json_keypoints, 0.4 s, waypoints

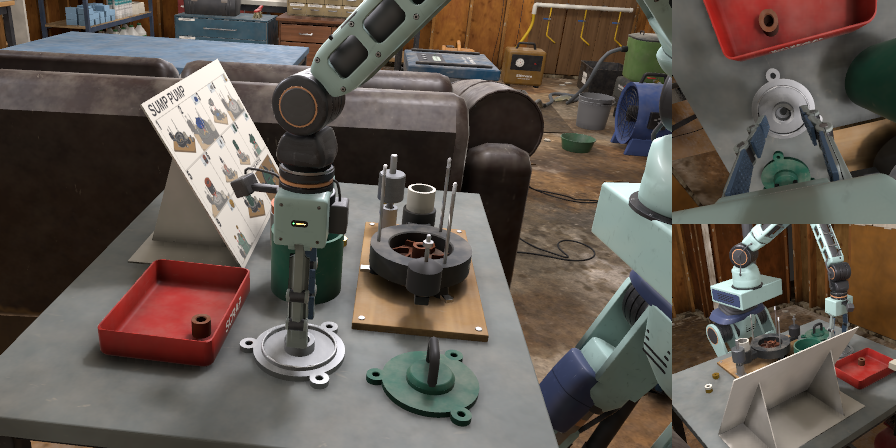R 531 16 42, 0 0 -100, -18 -98 0, 56. Base. Camera 572 711 481, -10 -91 -40, -99 9 5
{"arm": {"points": [530.5, 16.7, 162.2, 537.9, 54.0, 42.2, 523.9, -21.0, 42.2]}, "base": [0.0, 0.0, 0.000]}

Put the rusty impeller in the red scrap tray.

{"arm": {"points": [492.1, -21.0, 219.9, 498.4, 9.0, 99.9, 487.1, -51.3, 99.9]}, "base": [-0.1, 0.0, 0.000]}
